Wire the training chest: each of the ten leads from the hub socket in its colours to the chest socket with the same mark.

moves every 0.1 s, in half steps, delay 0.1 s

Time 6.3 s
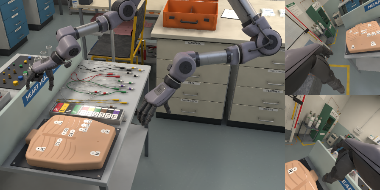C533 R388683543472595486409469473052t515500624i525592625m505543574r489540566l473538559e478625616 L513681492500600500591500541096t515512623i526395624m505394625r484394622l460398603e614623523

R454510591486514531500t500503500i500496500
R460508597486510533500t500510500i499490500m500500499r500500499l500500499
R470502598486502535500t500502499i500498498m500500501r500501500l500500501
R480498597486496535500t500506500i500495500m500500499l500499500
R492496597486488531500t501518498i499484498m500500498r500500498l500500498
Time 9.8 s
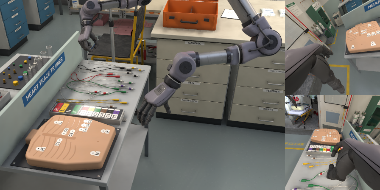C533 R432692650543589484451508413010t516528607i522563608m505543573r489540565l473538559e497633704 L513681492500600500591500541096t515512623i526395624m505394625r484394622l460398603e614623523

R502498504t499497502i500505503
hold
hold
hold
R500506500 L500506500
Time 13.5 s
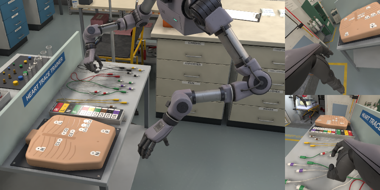C533 R434733666547588490462510408012t515527609i523565610m505543574r489540566l473537559e494668712 L513723492500600500591500541096t515512623i526395624m505394625r484394622l460398603e614665523

R504526594500480500500
R503540584500482500500
R503554574500484500500
R504560556502486500500
R503558540502490500500
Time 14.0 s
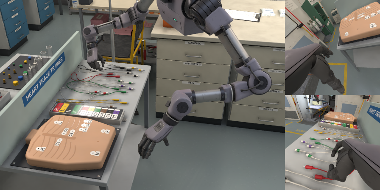C533 R435743688548588497477510403012t515527609i523565610m505543574r489540566l473537559e488665713 L513723492500600500591500541096t515512623i526395624m505394625r484394622l460398603e614665523

R502544526502494502500
R501528516502496502500
hold
R500504502
R498500500500500500500
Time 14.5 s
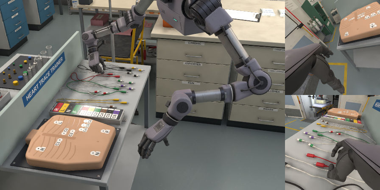C533 R436751694548588500481510402012t515527609i523565610m505543574r489540566l473537559e483668705 L513723492500600500591500541096t515512623i526395624m505394625r484394622l460398603e614665523

hold
hold
R510496497
R523494490500502500500
R541496483500506500500
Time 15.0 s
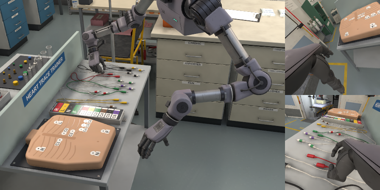C533 R437751693548588500481510402012t515527609i523565610m505543574r489540566l473537559e484668706 L513723492500600500591500541096t515512623i526395624m505394625r484394622l460398603e614665523

R555500476500508500500
R551504479500506500500
R533506484498504500500
R513504491
hold
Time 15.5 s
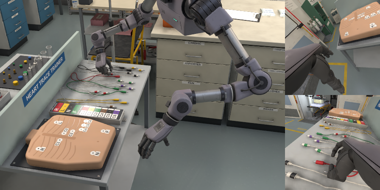C533 R447751688547588498477510403012t515527609i523565610m505543574r489540566l473537559e496667715 L513723492500600500591500541096t515512623i526395624m505394625r484394622l460398603e614665523

hold
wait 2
R508504499500502500500
R520510501500504500500
R534518500500504500500
R540524501500504500500
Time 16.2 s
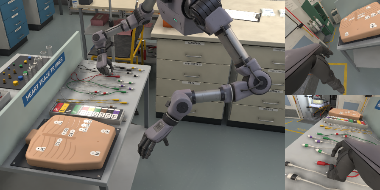C533 R449752688547588497475510404012t515527609i523565610m505543574r489540566l473537559e498667716 L513723492500600500591500541096t515512623i526395624m505394625r484394622l460398603e614665523

R530526500500504500500
R516526499
R506524498
R502520500
hold
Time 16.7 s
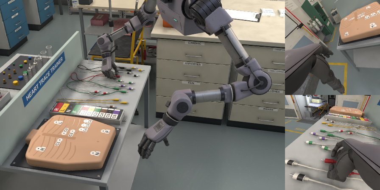C533 R455759688547588496473510404012t515527609i523565610m505543574r489540566l473537559e502669715 L513723492500600500591500541096t515512623i526395624m505394625r484394622l460398603e614665523

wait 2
Ri500500501
R502508500t499500500
hold
R502508502t499505501i500497501
Ri499496501
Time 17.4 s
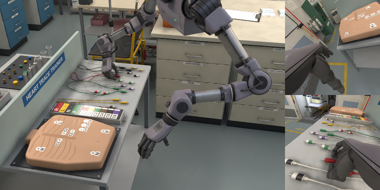C533 R455759688547588495473509404012t516527608i523565609m505543574r489540566l473537559e502669714 L513724492500600500591500541096t515512623i526395624m505394625r484394622l460398603e614665523

hold
Ri500496501
Ri500496501
Rt499502501i500496501
Ri500496501
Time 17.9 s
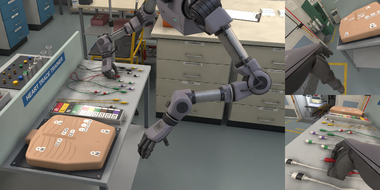C533 R455759688547588495473510404004t517532608i522559609m505543574r489540566l473537559e502669714 L513724492500600500591500541096t515512623i526395624m505394625r484394622l460398603e614665523

Rt499503501i500498501
Rt499500500i500499500
R504510500t499504498i500497498m500500498r500500498l500501499
Rt500507497i500494496m500500497r500500497l500500497
Rm500500497
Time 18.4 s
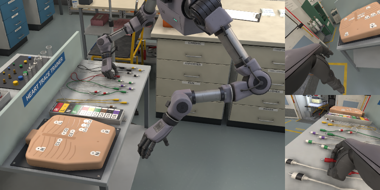C533 R455759688547588496473510404003t517532607i522557608m505543574r489540565l473537559e502669714 L513724492500600500591500541096t515512623i526395624m505394625r484394622l460398603e614665523

Ri500494498m500500497r500500497l500500498
Rm500500497r500500497l500500498
Rm500500497l500500498
Rm500500497r500500497l500500498
hold
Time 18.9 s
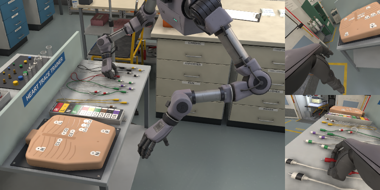C533 R455759688547588496473510404001t517533607i522556607m505543569r489540560l473537555e502669714 L513724492500600500591500541096t515512623i526395624m505394625r484394622l460398603e614665523

R502500502t500510497i499491496m500500497r500501497l500501498
R502492502t500511496i499490495m500500497
R498474496500500502500t501512496i499489495m500500497l500501498
R491454489500500504500t501508497i499492497m500501498r500501499
R478442471501498510500t502505498i500496498m500501498l500501499
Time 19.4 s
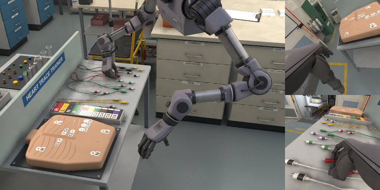C533 R455757688547588496473510404000t515534607i522555608m505543564r488541557l473538552e503668716 L513723492500600500591500541096t515512623i526395624m505394625r484394622l460398603e614665523

R463440450499496518500m500501499r500501499l500501499
R449442431498496526500m500501499r500501499l500501499
R445450427496496528500t502506497i500495497
R445456423496496530500t502508497i500493497l500501500
R441462420496494532500t502506498i500494498
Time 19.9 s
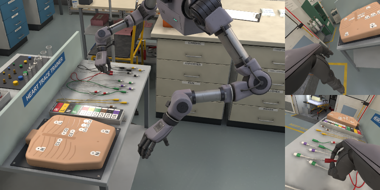C533 R444743675531595497475505403002t515534608i522555609m505545562r488543556l472540551e503662722 L513723492500600500591500541096t515512623i526395624m505394625r484394622l460398603e614665523

R439470420498494532500i499495498
R437476418498494532500
R439482418498494532500
R439484418496494534500
R438488416496494534500
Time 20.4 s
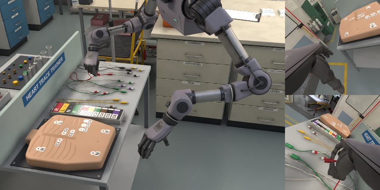C533 R427735654503600496480496402002t516534608i522555609m505545562r488543556l472540551e503674708 L513723492500600500591500541096t515512623i526395624m505394625r484394622l460398603e614665523

R436490416498496536500
R437490418498496534500
R439490420498494534500t501508497i499493496
R439494420498494534500t502509496i500492495
R439496418498494534500t502510495i499491494
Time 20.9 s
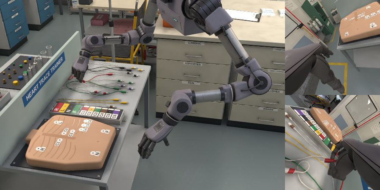C533 R409732632472596493487489401002t516534608i522555609m505545562r488543556l472540551e500685684 L513723492500600500591500541096t515512623i526395624m505394625r484394622l460398603e614665523

R439496418498494534500t502512494i499490493
R436496416498494534500t502513494i499489493
R439500420498496532500
R439504420498496532500t503513494
R447516429498496530500
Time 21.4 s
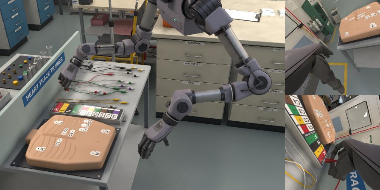C533 R391730610446583489497485401001t515534608i522555609m505545562r488543556l472540551e494687661 L513723492500600500591500541096t515512623i526395624m505394625r484394622l460398603e614665523

R461532450499496522500
R478542473499498512500
R491536491
R500524500
Rt503509496i499492496
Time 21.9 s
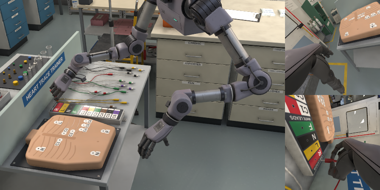C533 R382737598433573486502483401001t515534608i522555609m505545562r488543556l472540551e487684650 L513723492500600500591500541096t515512623i526395624m505394625r484394622l460398603e614665523

Rt503505498i500495498
hold
hold
Rt502506497
hold
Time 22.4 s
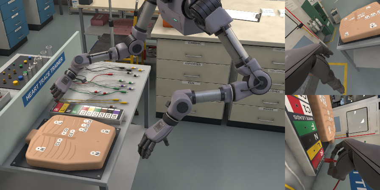C533 R382738598433573486502483401002t516534608i522555610m505545562r488543556l472540551e487684650 L513723492500600500591500541096t515512623i526395624m505394625r484394622l460398603e614665523

R500504500498500500500
R500512500492500499500
R498514500490500497500
R494512496
R493510492
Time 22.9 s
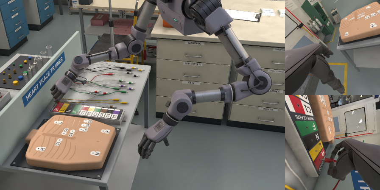C533 R382740598434573483501479402002t517534608i522555610m505545562r488543556l472540551e485684652 L513723492500600500591500541096t515512623i526395624m505394625r484394622l460398603e614665523

R493508492
R500506498
R508504501
R514504503i499494496
R516506505t502508497i500493496
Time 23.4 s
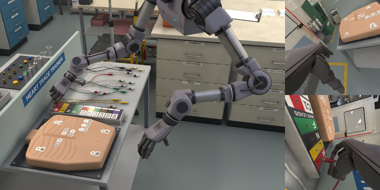C533 R381742597434573483501478402002t516534608i522556610m505545562r488543556l472540551e484683651 L513723492500600500591500541096t515512623i526395624m505394625r484394622l460398603e614665523

R516504505t502509496i499492495
R516504503t503511495i499491495
R514504503t503512494i499490494
R508502501t503513493i499489493
hold
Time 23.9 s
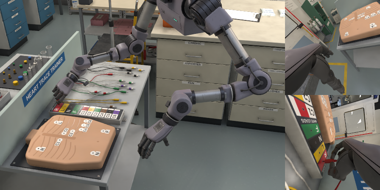C533 R385742598434573483501478402002t515534608i522555609m505545562r488543556l472540551e487684652 L513723492500600500591500541096t515512623i526395624m505394625r484394622l460398603e614665523

Rt504513493
hold
R504504500t505520489i499483488m500500501r500500501
R506508500498500500500t506526484i498478483
R506514502496500498500t506526483i498477482
R506520506492500497500t505527483i498476481
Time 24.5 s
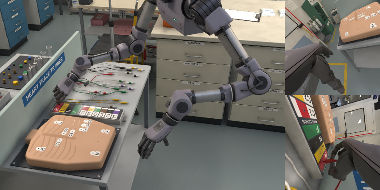C533 R385743598434573482502478402001t515534608i522555609m505545563r488543556l472540551e488685652 L513723492500600500591500541096t515512623i526395624m505394625r484394622l460398603e614665523

R504522506488500497500r500500499
R507526510486500497500i498475480m500500499
R505524512490500497500
R505522512494500496500
R507520510
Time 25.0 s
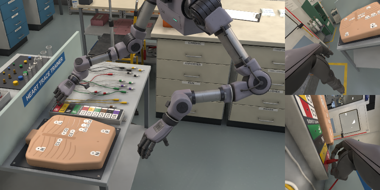C533 R385746599435572475501468405000t510537607i522556610m505545563r488543556l472540551e485684655 L513723492500600500591500541096t515512623i526395624m505394625r484394622l460398603e614665523

R511520507
R513520509
hold
R513520511
hold
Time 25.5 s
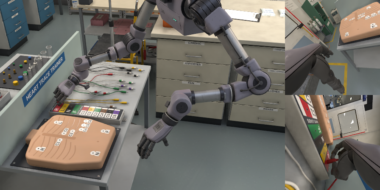C533 R385746599435571474501466406000t509538606i522556610m505545562r488543555l472540551e484683656 L513723491500600500591500541096t515512623i526395624m505394625r484394622l460398603e614665523

R511520511
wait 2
R506510506t510520488i498477483
R502502500t509516492i499480487r500501499l500500499
R500498500t508512495i499484491m500500499
R500498500t508510496i499487493
Rt507506497i500492495m500499502r500499502l500499502
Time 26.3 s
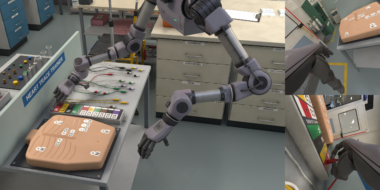C533 R385746598436572474500467406000t509537607i522555610m505545562r488544555l472540550e484683655 L513724492500600500591500541096t515512623i526395624m505394625r484394622l460398603e614665523

Rt505499500i500502498m500498507r500499505l501498506
Rt505494500i501508499m500499507r500498508
Rt505493501i501509500m500498508l500499505
Rt503493501i501508501m500501508r500499507l500499505
Rt500497500i500503500m500501508r500498507
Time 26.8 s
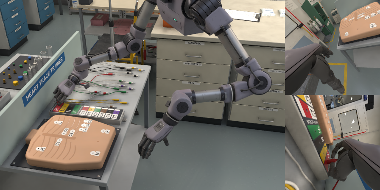C533 R385746599436572475501467406006t515531608i522562609m505543569r488541562l473538556e484683655 L513723492500600500591500541096t515512623i526395624m505394625r484394622l460398603e614665523

Rm500502506r500498506
R500498498i500499500m500501505r500499504
R504494498504500502500
R510490497508500501500i500501500m500501503r500501500
R524480500516500503500i500501500m500501501r500500497
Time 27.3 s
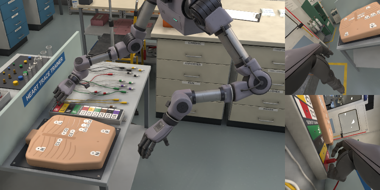C533 R386745599435572475501468405011t515528608i522564610m505543577r489539570l473537560e485684656 L513724492500600500591500541096t515512623i526395624m505394625r484394622l460398603e614665523

R538470506522500501500m500500498r500500497
R557470510519502489500m500500497
R565476516512504475500m500499497
R569484520506508468500
R569490518504508464500
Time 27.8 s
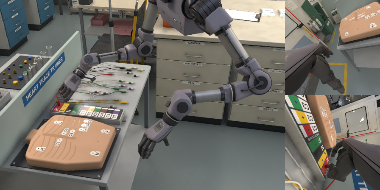C533 R397739601441580486498482402011t515528608i523565610m505544575r489540567l473537560e500688654 L513723492500600500591500541096t515512623i526395624m505394625r484394622l460398603e614665523

R573496515503508460500
R569500516502506462500
R569504516502506462500
R569506518501506460500
R569506516501508460500
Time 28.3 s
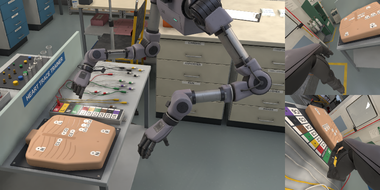C533 R417739606470595491486487402011t515528608i523565610m505543574r489540567l473537560e509690656 L513723492500600500591500541096t515512623i526395624m505394625r484394622l460398603e614665523

R569506516504508462500
R569508516504506462500
R571510515501506460500
R569512518501506460500
R569518518502506462500
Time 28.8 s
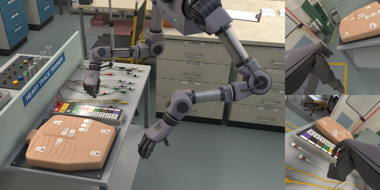C533 R437741610505600494476495403011t515528608i523565610m505543574r489540567l473537560e515690659 L513723492500600500591500541096t515512623i526395624m505394625r484394622l460398603e614665523

R569526518502506462500
R569534516504508462500
R565538516504506464500
R553536513502504470500
R539528509501504480500
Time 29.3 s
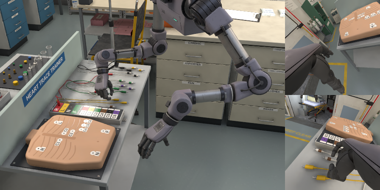C533 R457748614538592495471507405011t515528608i523565610m505543574r489540567l473537560e519690664 L513723492500600500591500541096t515512623i526395624m505394625r484394622l460398603e614665523

R524518506499504488500
R512508503500502494500
hold
hold
hold
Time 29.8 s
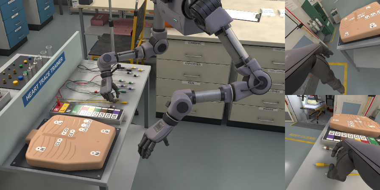C533 R463752616548588494469510405011t515528608i523565610m505543574r489540567l473537560e520690665 L513723492500600500591500541096t515512623i526395624m505394625r484394622l460398603e614665523

R508504499500496500500
R518508499500494500500
R534516500500492500500
R540524501500490500500
R532528502500492500500
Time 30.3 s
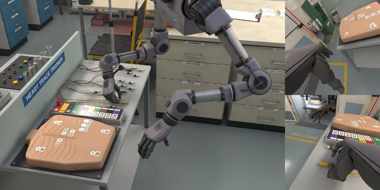C533 R468754616548588496474510404011t515528608i523565610m505543574r489540567l473537560e522690664 L513723492500600500591500541096t515512623i526395624m505394625r484394622l460398603e614665523

R514526501500496500500
R506522502
R502518500
R500512500
R500508500t500501501i500499501
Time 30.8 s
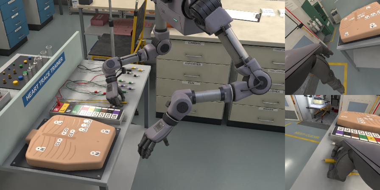C533 R471759616548588497477510403011t516528608i522564608m505543574r489540567l473537560e524690663 L513723492500600500591500541096t515512623i526395624m505394625r484394622l460398603e614665523

Rt500504501i500497501
Ri500497501
Ri499497501
Rt499502501i500497501
Rt499502501i500497501
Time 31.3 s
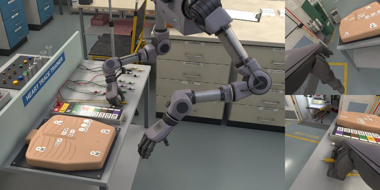C533 R471759616548588497477510403006t517531608i522561608m505543574r489540567l473537560e524690663 L513724492500600500591500541096t515512623i526395624m505394625r484394622l460398603e614665523

Rt499502501i500496501
Rt499503501i500496501
Ri500496501
Rt499500500i500500501r500500499
Rt499503498i500498498m500500498r500501498l500500498
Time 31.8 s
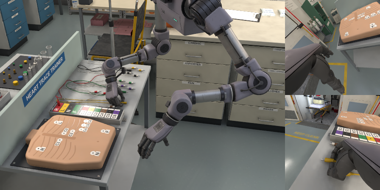C533 R471759616548588497476510403002t517532608i522557609m505543574r489540567l473537560e524690663 L513723492500600500591500541096t515512623i526395624m505394625r484394622l460398603e614665523

Rt499506497i499495496m500500497r500500497
Rt500507498i500494497m500500497r500500497l500500497
Rt500507498m500500497r500500497
Rm500500497r500500497l500500498
Rm500500497r500500497l500500498
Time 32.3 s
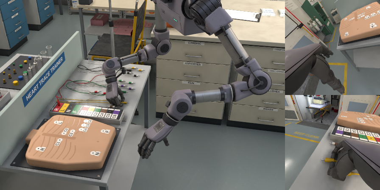C533 R471759616548588497476510403001t517533606i522556607m505543570r489540562l473537557e524690663 L513723492500600500591500541096t515512623i526395624m505394625r484394622l460398603e614665523

hold
R502504502t500508498i499493497m500500497r500501497l500500498
R502494502t500511496i499490495m500500497l500501498
R500480502t500512496m500500497r500501497l500501498
R490458499500498506500t501510496i499491496m500500497r500501498l500501498
R476442494501498512500t502506498i500494498m500501498r500501498l500501498
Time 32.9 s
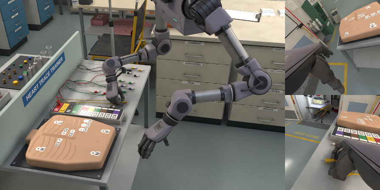C533 R471758616548588498477510403000t515534607i522555608m505543565r488541558l473538553e525690663 L513723492500600500591500541096t515512623i526395624m505394625r484394622l460398603e614665523

R455432487499498522500t502505498i500495498m500501498r500501499
R435430482498498530500t502505498m500501499r500501499l500501499
R420436479496498536500l500501499
R416448479498498538500
R416460479499498540500
